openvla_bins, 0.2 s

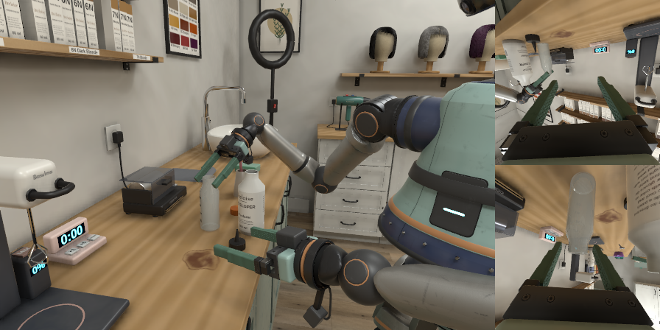R -107 40 847, -56 72 -42, 74 19 -65, 62. L -13 135 558, -71 -3 70, -69 19 -70, 80. Camera 411, 1 -96 -27

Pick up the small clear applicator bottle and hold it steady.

128 128 128 128 128 128 198 128 128 128 128 128 128 255
